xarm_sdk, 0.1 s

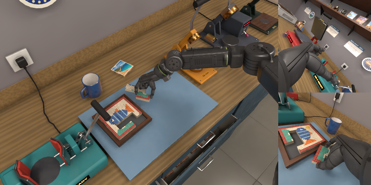R 578 -350 933, -3 39 -92, 100 7 0, 35, tips 11 8 105, 13 72 105, 6 38 53, -8 36 47, -15 29 52. L 457 240 1162, 60 -80 -3, -80 -59 -8, 81, tips 13 10 103, 18 -89 104, 3 -89 105, -11 -90 102, -24 -88 86. Base. Camera 375 203 1700, 23 -57 -79, -93 -37 -1
right.set_servo_cartesian([578.3, -350.0, 933.5, -179.8, -23.1, 93.7])
right.set_gripper_position(364)
right.move_thumb(10.9, 7.7, 104.6)
right.move_index(12.5, 72.2, 105.0)
right.move_middle(5.6, 37.5, 53.0)
right.move_ring(-8.1, 35.8, 47.0)
right.move_little(-15.0, 28.9, 51.7)
left.set_servo_cartesian([456.6, 239.9, 1161.8, -112.6, -85.3, -120.9])
left.set_gripper_position(850)
left.move_thumb(12.6, 10.3, 103.3)
left.move_index(17.8, -89.0, 104.3)
left.move_middle(3.3, -89.5, 105.3)
left.move_ring(-10.6, -90.1, 102.1)
left.move_little(-23.6, -87.9, 85.7)
base.move(0.0, 0.0, 0.0)

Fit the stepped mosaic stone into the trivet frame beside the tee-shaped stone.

right.set_servo_cartesian([575.9, -330.2, 933.8, -179.8, -22.9, 105.6])
right.set_gripper_position(206)
right.move_thumb(14.9, 49.1, 91.9)
right.move_index(17.8, 27.0, 89.4)
right.move_middle(5.7, 37.5, 52.9)
right.move_ring(-8.2, 35.5, 47.1)
right.move_little(-14.4, 29.4, 51.5)
left.set_servo_cartesian([456.5, 240.1, 1161.8, -111.9, -85.3, -121.6])
base.move(0.0, -0.1, 0.0)
